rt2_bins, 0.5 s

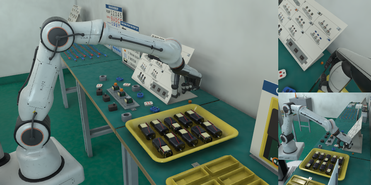R 693 -159 73, 2 6 -100, 100 7 2, 10, tips 24 44 155, 25 90 156, 9 61 105, -14 57 94, -30 55 84. Base. Camera -145 -846 585, 59 69 -42, 76 -65 -2

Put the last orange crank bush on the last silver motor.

0 185 121 116 120 132 160 237 128 128 128 128 128 128 128 128 128 128 128 128 128 128 128 128 128 128
